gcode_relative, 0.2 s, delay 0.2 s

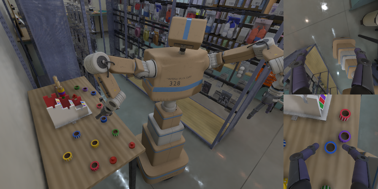R 21 -537 58, -52 -25 -82, -44 90 0, 64, tips 0 -41 146, 0 40 146. L 453 279 234, 0 0 -100, 0 -100 0, 126, tips 0 75 146, 0 -74 147. Base. Camera 758 -560 772, -74 30 -60, 34 94 5

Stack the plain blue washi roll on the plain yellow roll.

T1 G91 G1 X0.1 Y0.2 Z-10.0 A0.0 B0.0 C0.0 S54.3
T1 M100 (thumb) 0.0 5.1 0.0
T1 M100 (index) 0.0 -5.3 0.0
